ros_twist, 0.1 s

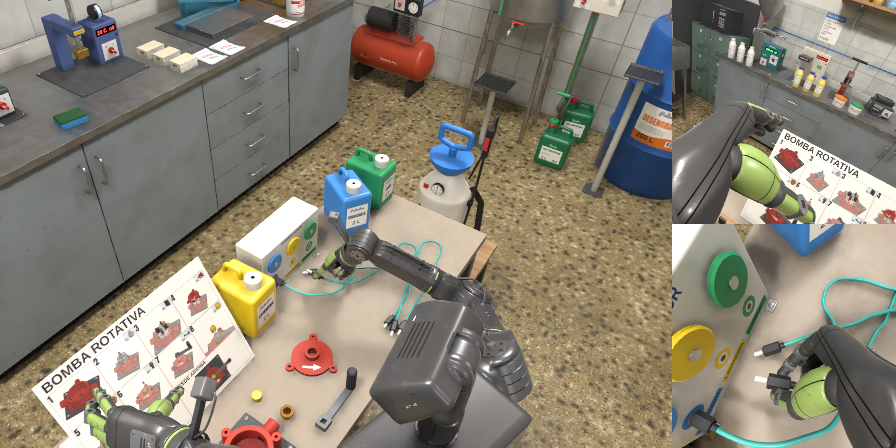R 614 -245 58, 36 61 -71, 37 -79 -49, 3, tips 13 35 124, 15 62 125, 7 45 62, -10 43 56, -22 42 51. L 336 340 406, 79 -33 -52, -48 -86 -18, 96, tips 15 12 123, 21 -106 124, 4 -106 125, -13 -107 122, -28 -104 102. Base. Camera -193 432 1180, 55 -50 -66, -64 -76 4

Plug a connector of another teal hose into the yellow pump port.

right_twist: {linear: {x: 0.048, y: 0.016, z: -0.015}, angular: {x: 0.03, y: 0.06, z: -0.44}}
right_gripper: {position: 0.000}
right_thumb: {thumb_x: 0.000, thumb_y: 0.000, thumb_z: 0.000}
right_index: {index_x: 0.000, index_y: 0.000, index_z: 0.000}
right_middle: {middle_x: 0.000, middle_y: 0.000, middle_z: 0.000}
right_ring: {ring_x: 0.000, ring_y: 0.000, ring_z: 0.000}
right_little: {little_x: 0.000, little_y: 0.000, little_z: 0.000}
left_twist: {linear: {x: 0.003, y: 0.003, z: -0.002}, angular: {x: 0.00, y: 0.00, z: 0.00}}
left_gripper: {position: 0.096}
left_thumb: {thumb_x: 0.000, thumb_y: 0.000, thumb_z: 0.000}
left_index: {index_x: 0.000, index_y: 0.000, index_z: 0.000}
left_middle: {middle_x: 0.000, middle_y: 0.000, middle_z: 0.000}
left_ring: {ring_x: 0.000, ring_y: 0.000, ring_z: 0.000}
left_little: {little_x: 0.000, little_y: 0.000, little_z: 0.000}
cmd_vel: {linear: {x: 0.000, y: 0.000}, angular: {z: 0.00}}
